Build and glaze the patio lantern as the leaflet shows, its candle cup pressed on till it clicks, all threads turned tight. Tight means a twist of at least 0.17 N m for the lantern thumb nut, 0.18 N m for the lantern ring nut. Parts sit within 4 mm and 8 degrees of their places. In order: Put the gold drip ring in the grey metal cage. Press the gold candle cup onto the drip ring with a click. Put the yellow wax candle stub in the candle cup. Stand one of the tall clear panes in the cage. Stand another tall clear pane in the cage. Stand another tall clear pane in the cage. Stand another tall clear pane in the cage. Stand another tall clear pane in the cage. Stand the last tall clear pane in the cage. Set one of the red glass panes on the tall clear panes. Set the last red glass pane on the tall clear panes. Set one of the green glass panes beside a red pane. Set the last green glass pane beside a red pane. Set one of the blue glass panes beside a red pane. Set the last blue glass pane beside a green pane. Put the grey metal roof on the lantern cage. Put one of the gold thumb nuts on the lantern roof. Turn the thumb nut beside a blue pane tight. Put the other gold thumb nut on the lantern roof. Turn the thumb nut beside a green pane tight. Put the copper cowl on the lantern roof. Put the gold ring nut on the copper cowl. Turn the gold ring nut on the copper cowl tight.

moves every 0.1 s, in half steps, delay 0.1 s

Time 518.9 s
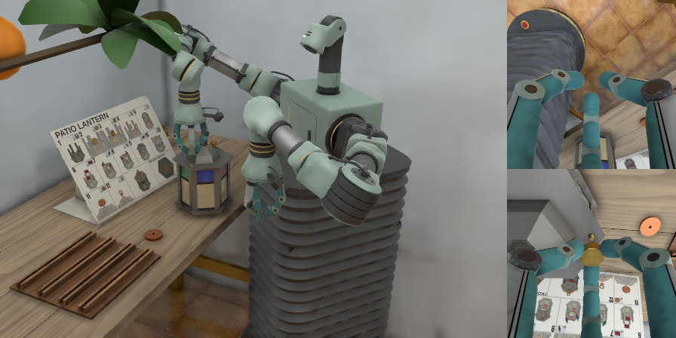C525 R458658617500600500422500437018t500483646i516509646m486508645e448594686 L507660532500600500437500423019t500518646i515491646m486491647e550621480

R502522502
R502518502
R504516502
R502514502
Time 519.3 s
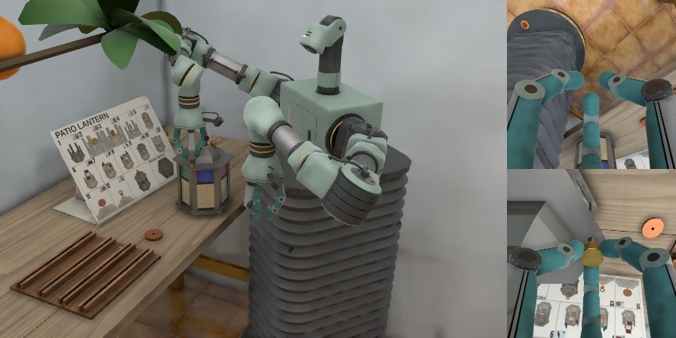C525 R458662617500600500422500437018t500483646i516509646m486508645e447597686 L507660532500600500437500423019t500518646i515491646m486491647e550621480

R502512502
hold
hold
hold
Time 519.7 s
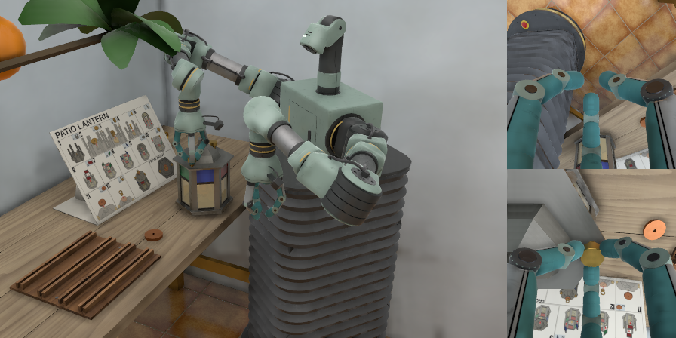C525 R458665617500600500422500437018t500483646i516509646m486508645e446598686 L507660532500600500437500423019t500518646i515491646m486491647e550621480

R502498502500546500500
R502498502500594500500
R502498502500636500500t501513494i482488489m514491492
R502498502500652500500
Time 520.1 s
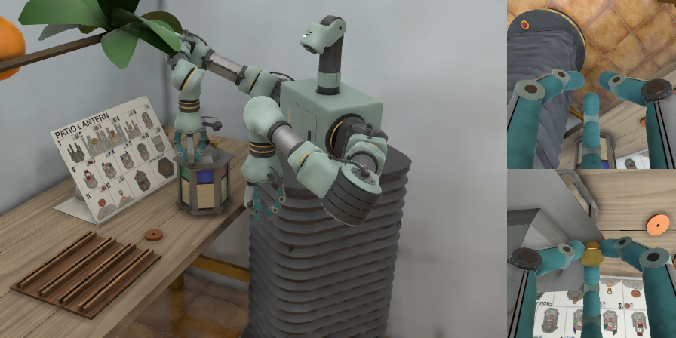C525 R458665617500600500413500451018t500483646i516509646m486508645e446598686 L507660532500600500437500423019t500518646i515491646m486491647e550621480

R502498502500656500500
R500498502500658500500
R500498502500658500500t501514493i482489489
R500498502500658500500e496510496
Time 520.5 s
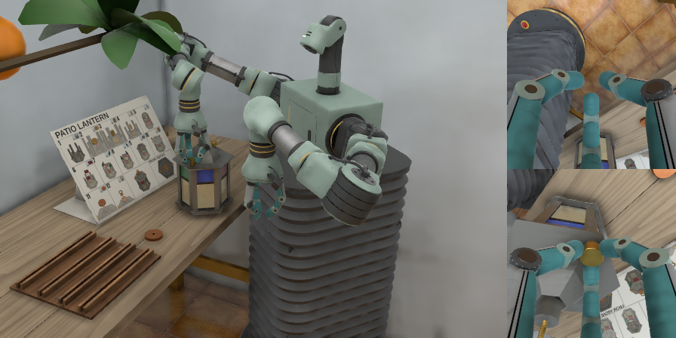C525 R458665617500600500404500529018t500482646i516508646m486508645e445601686 L508660532500600500437500423019t500518646i515491646m486491647e550621480

R500498502500658500500
R500498502500658500500
R500498502500658500500
R500498502500660500500
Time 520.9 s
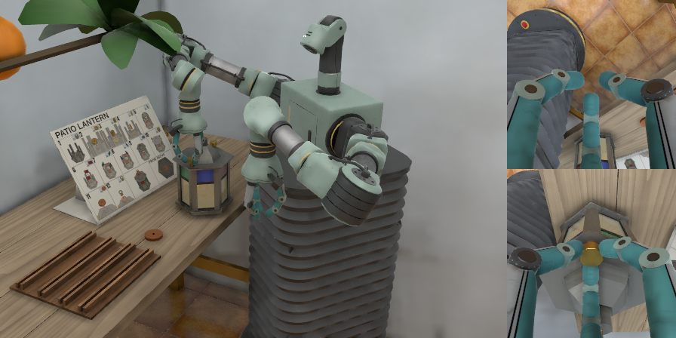C525 R458665617500600500458500591018t500482646i516508645m486507645e444603686 L508660532500600500437500423019t500518646i515491646m486491647e550621480

R500498502502660500500
R500498502502660500500
R498498504502658500500
R500498504500658502500
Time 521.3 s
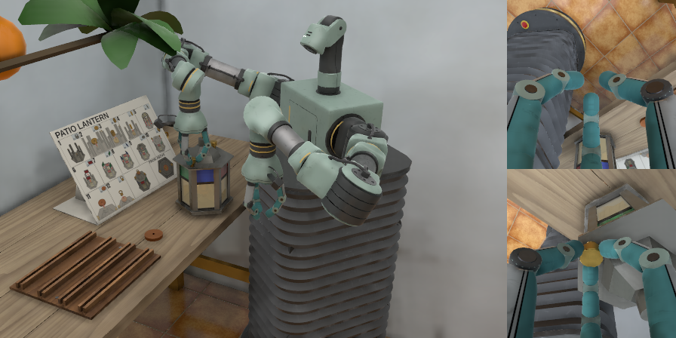C525 R458665617500600500540500592018t500482646i515508645m485507646e443605685 L508660532500600500437500423019t500518646i515491646m486491647e550621480

R500498504500658502500
R500498504500660500500
R500500504500660500500
R500498504500660500500
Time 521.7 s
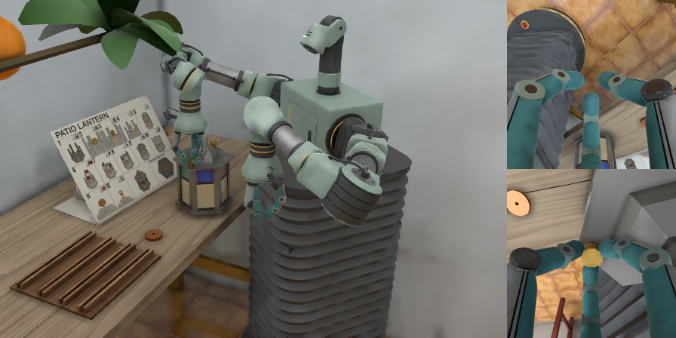C525 R458665616500600500595500532018t500483646i515509645m485507646e442609685 L508660532500600500437500423019t500518646i515491646m486491647e550621480

R500498504500658500500
R500498504500658500500
R502500504500658500500e494520498
R502498504500658500500
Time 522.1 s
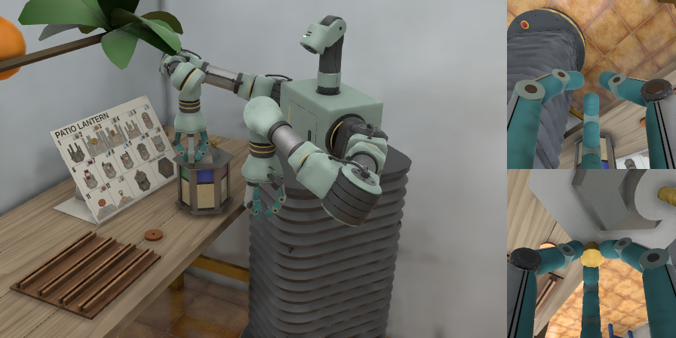C525 R458665616500600500587500451018t500483646i515509645m485508646e441613684 L508660532500600500437500423019t500518646i515491646m486491647e550621480

R502498504500658500500
R502498504500652498500t501510495i487490492m511494494
R502496504500612500500t500504498i496497498m504498498
R502494504500558500500t500499500i501500500m499500500
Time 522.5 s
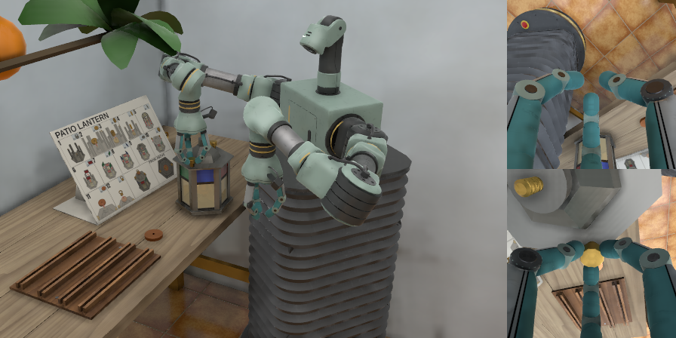C525 R458665617500600500522500402018t500483646i516509646m485508646e440616684 L507660532500600500437500423019t500518646i515491646m486491647e550621480

R502488504500480500500t500498500i501501500m498501500
R502486502500416500500t500497500i501501500m497501500
R502486502500370500500
R502492502500350500500
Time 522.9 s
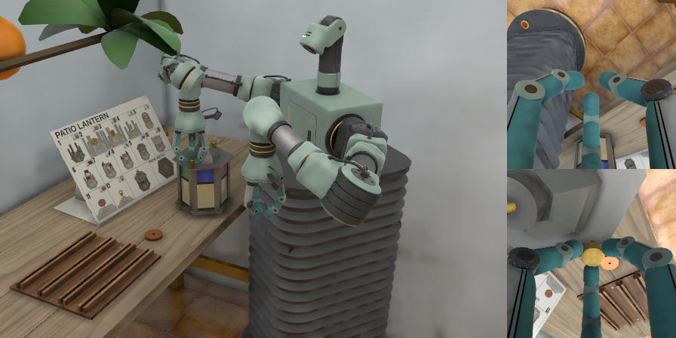C525 R458664617500600500511500401023t500481646i518511646m483510646e440616684 L507660532500600500437500423019t500518646i515491646m486491647e550621480

R502494502500342500500
R502498502500342500500t500499500i501500500m499501500
R502496500500340500500m499501500
R502498502500340500500t500498500i501501500
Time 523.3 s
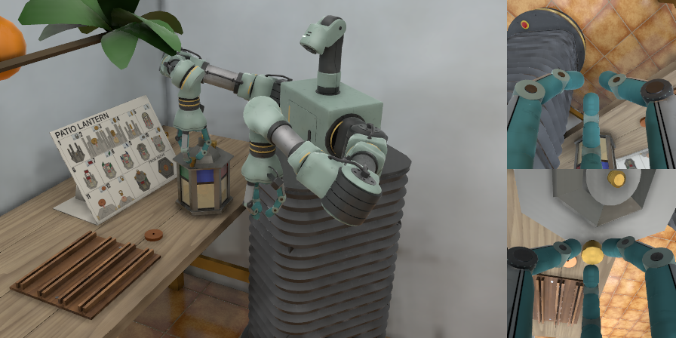C525 R458663617500600500572500431025t500479646i518511646m482510646e441611685 L507660532500600500437500423019t500518646i515491646m486491647e550621480

R502498502500340500500t500498501m499501501
R502498502500340500500i501501501
R502498502500340500500
R502498500500340500500
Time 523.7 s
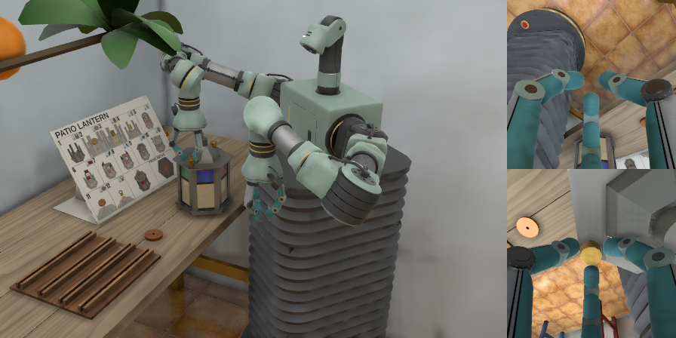C525 R458663617500600500598500519029t500477646i519511646m480511647e442608685 L507660532500600500437500423019t500518646i515491646m486491647e550621480

R502498500500340500500
R502498500498340500500
R502498502498340500500
R502496502500340500500
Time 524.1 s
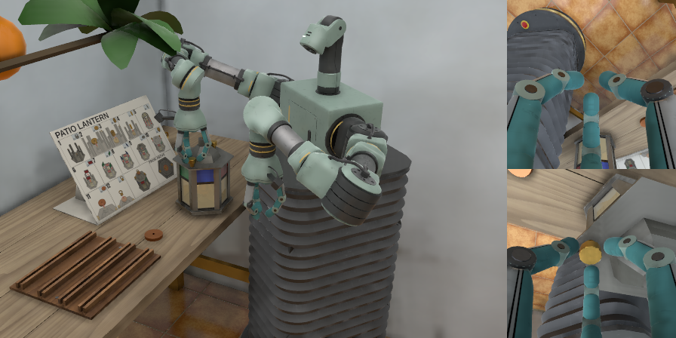C525 R458663617500600500550500586030t500477647i520512647m480511647e443605685 L507660532500600500437500423019t500518646i515491646m486491647e550621480

R502496502500340500500
R502498502500340500500
R502498502500340500500
R502498502500340500500
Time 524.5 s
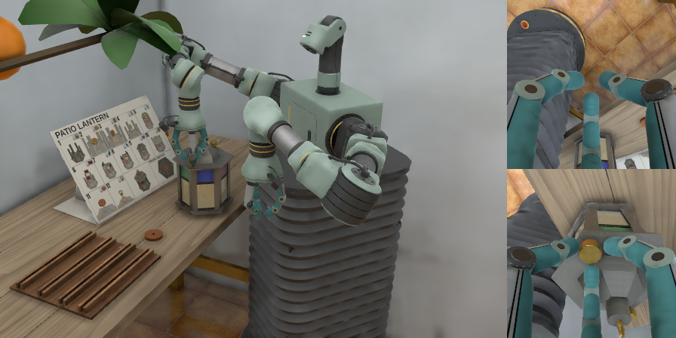C525 R458663617500600500468500595030t500477647i520512647m480511647e444602686 L507660532500600500437500423019t500518646i515491646m486491647e550621480

R502498502500340500500
R502498502500342500500
R502498500500342500500
R502498500500340500500t500504500i496497500m504497500
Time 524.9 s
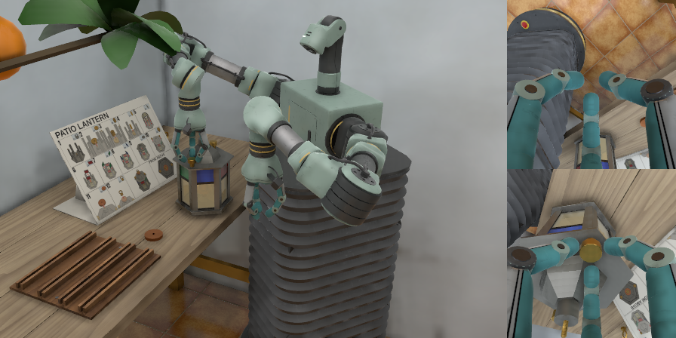C525 R458663617500600500408500539030t500477647i520512647m480511647e445600686 L507660532500600500437500423019t500518646i515491646m486491647e550621480

R502502502500340500500t500505500i495497500m505497500e506486498
R502506502500348500500t500505500
R502506502500388500500t500503499i495497498m505498498
R502504502500434500500t500508496i489493494m510494494
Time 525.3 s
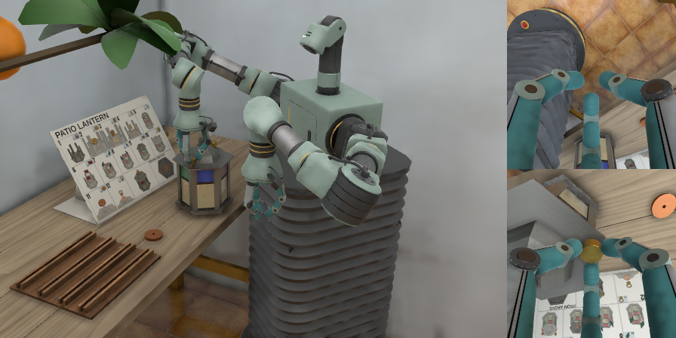C525 R458663617500600500410500457022t500481647i517510647m484509647e446598686 L507660532500600500437500423019t500518646i515491646m486491647e550621480

Rt500510495i486490491m513493492
Rt500507497i490492494m510496495
Rt500508497i489491494m511495495
Rt500509496i488490493m512495494
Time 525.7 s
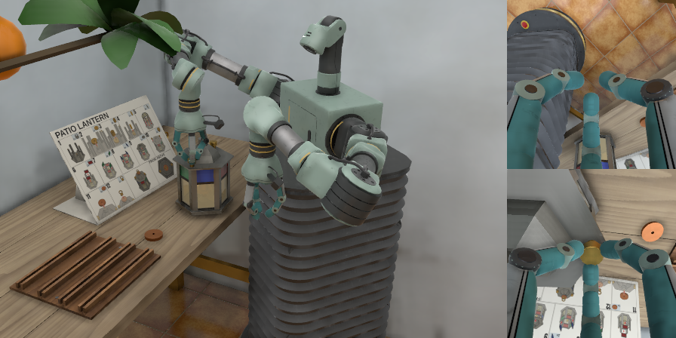C525 R458664617500600500425500433019t500482646i515510646m485507646e446598686 L507660532500600500437500423019t500518646i515491646m486491647e550621480

R502498502500508500500
R502498502500546500500
R502498502500592500500
R502498502500632500500
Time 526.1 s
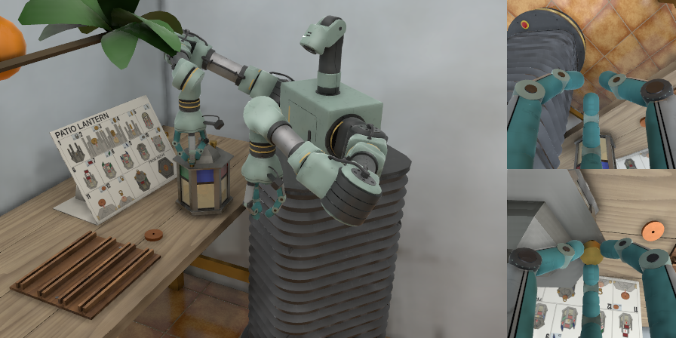C525 R458664617500600500422500437019t500482646i516510646m486508646e446598686 L507660532500600500437500423019t500518646i515491646m486491647e550621480

R502500502500650500500i487491493
R502498502500658500500
R502498502500660500500t500510495i485490491m513494493
R500498502500660500500t500512494i483489490m515493492
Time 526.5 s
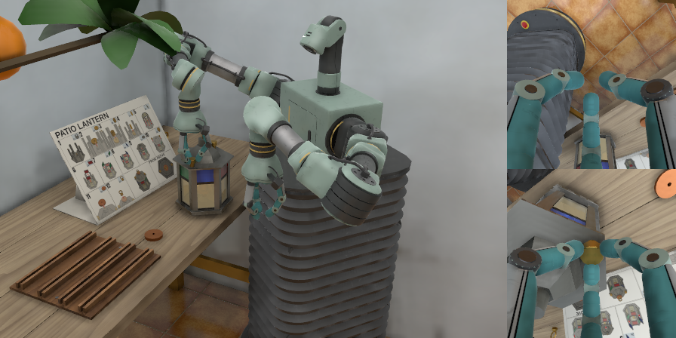C525 R458664617500600500400500504019t500482646i516509646m486508646e445600686 L507660532500600500437500423019t500518646i515491646m486491647e550621480

R500500502500660500500t500514493i481488489m517492491
R500498502500660502500e494512498
R500498500500660502500i481489489m516492491
R500498502500660502500
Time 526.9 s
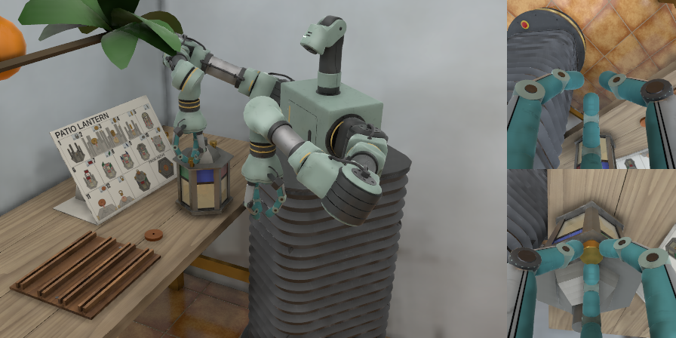C525 R458664617501600500429500571018t500482646i516509646m486508645e444603686 L508660532500600500437500423019t500518646i515491646m486491647e550621480

R500500502500660500500
R498500502500660500500
R498500502500660500500
R498498502500660502500
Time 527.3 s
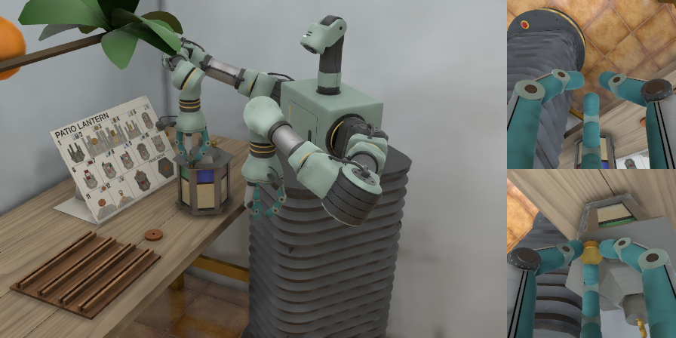C525 R458664617500600500516500599018t500482646i515509646m486507646e443605686 L508660532500600500437500423019t500518646i515491646m486491647e549621480

R498498504500660502500
R498498504500660500500
R500500504500660500500e494518498
R500500504500660500500
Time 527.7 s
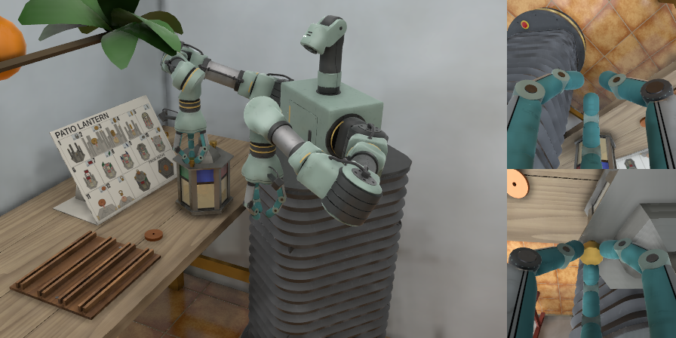C525 R458664616500600500585500553018t500483646i515510646m485508646e442608685 L508660532500600500437500423019t500518646i515491646m486491647e550621480

R500500506500660500500
R500500506500660500500i483487489m518492491
R500500506500662500500
R502498504500662500500
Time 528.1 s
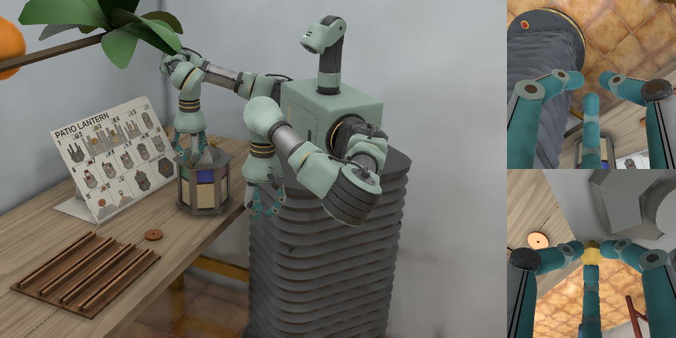C525 R458664616500600500596500472018t500483645i515510646m486508646e441611685 L508660532500600500437500423019t500518646i515491646m486491647e550621480

R502500504500660500500
R502500504500660500500
R502498504500652500500t500510495i486490492m513494493
R502496504500614498500t500503499i495497498m504498498
